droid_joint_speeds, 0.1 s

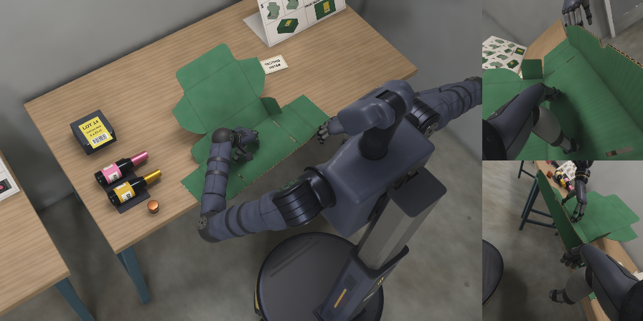R joints -8 75 -40 131 36 -27 12, 311 -217 800, 5 6 -100, 65 75 8, 60, tips 15 9 125, 21 84 125, 4 84 125, -12 85 122, -28 87 109. L joints 31 30 -48 96 66 -65 -40, 470 62 795, 1 -3 -100, -18 98 -3, 96, tips 16 10 122, 21 -106 124, 4 -106 126, -13 -107 121, -28 -105 102. Torso joints 714. Base. Camera -336 769 2502, 39 -34 -86, -60 -80 4

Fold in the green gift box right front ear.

[0.74, -0.33, -0.11, -0.20, 0.70, -0.51, -0.47, 0.38, 0.000, 0.000, 0.000, 0.000, 0.000, 0.000, 0.000, 0.000, 0.000, 0.000, 0.000, 0.000, 0.000, 0.000, 0.000, 0.00, 0.00, 0.00, 0.00, 0.00, 0.00, 0.00, 0.00, 0.000, 0.000, 0.000, 0.000, 0.000, 0.000, 0.000, 0.000, 0.000, 0.000, 0.000, 0.000, 0.000, 0.000, 0.000, 0.000, 0.000, 0.000, 0.00]
